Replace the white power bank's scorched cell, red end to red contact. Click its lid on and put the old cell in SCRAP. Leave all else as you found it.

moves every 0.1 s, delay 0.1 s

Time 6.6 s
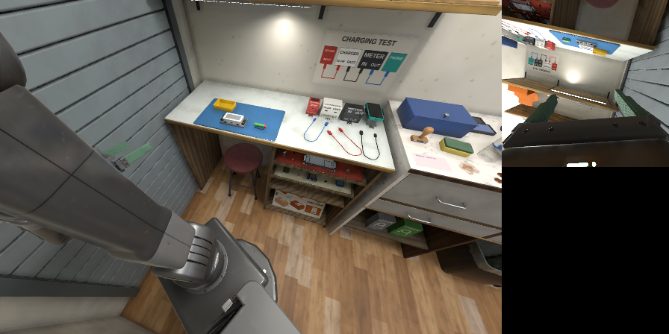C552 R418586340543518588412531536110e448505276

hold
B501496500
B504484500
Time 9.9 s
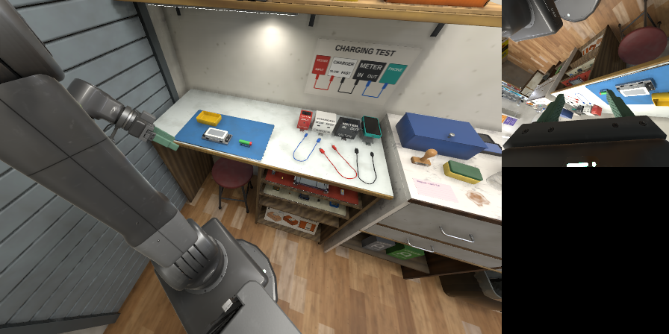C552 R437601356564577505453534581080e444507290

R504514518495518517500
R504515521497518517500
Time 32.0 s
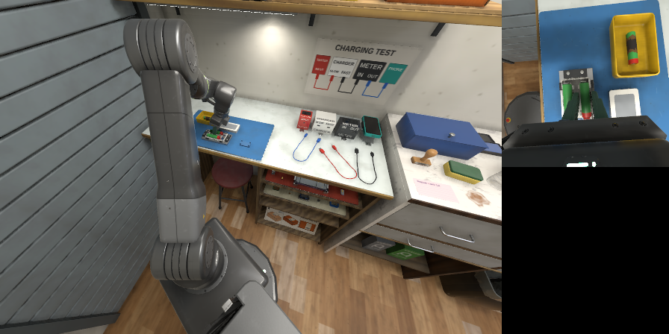C552 R455642420464593512531500595022e461529342

hold
R500490498500500500540
R502482499500500500540
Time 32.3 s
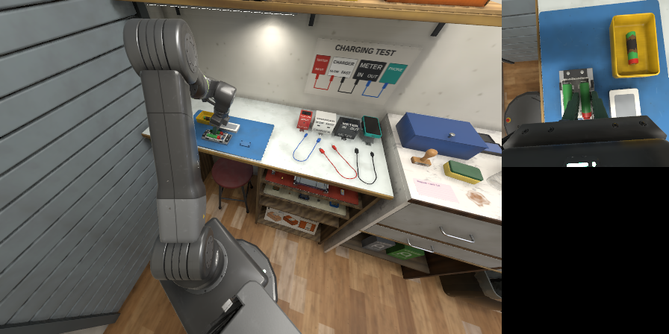C552 R455642420464593511531500595022e461529341

R510479505500500501540
R520481512500500501540
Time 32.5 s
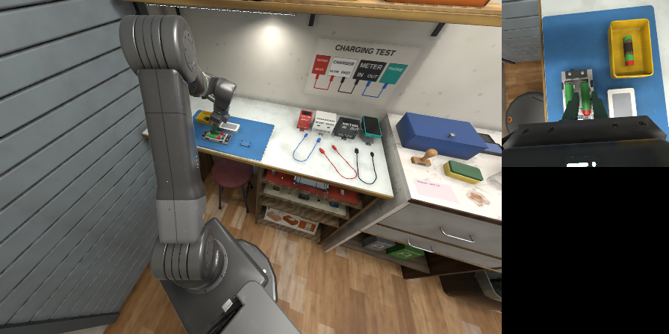C552 R457636421464593512531500595026e462527340

R530489518501500501540
R535496521501500502527
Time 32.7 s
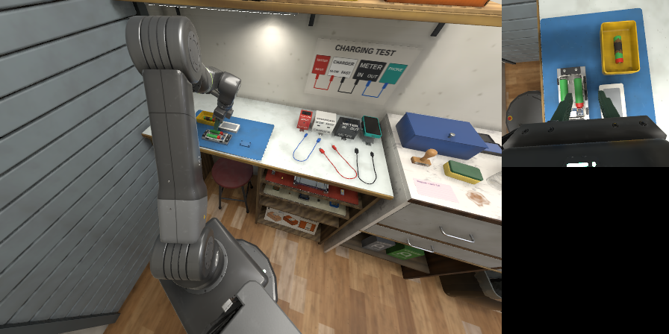C552 R463634425463592512531500595062e465529341

R532499520
R526500517501500501500
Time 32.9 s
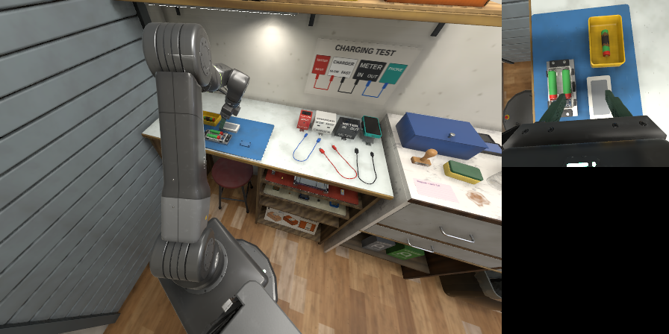C552 R471634430462592512531500595075e469532345

R518502511501500501500
R512503506
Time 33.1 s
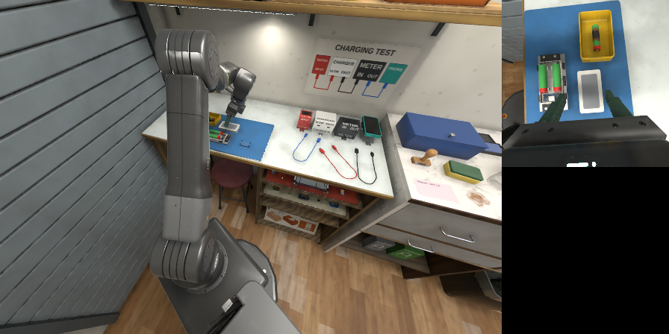C552 R475634432461591513531500595075e472534347

R505502502
hold
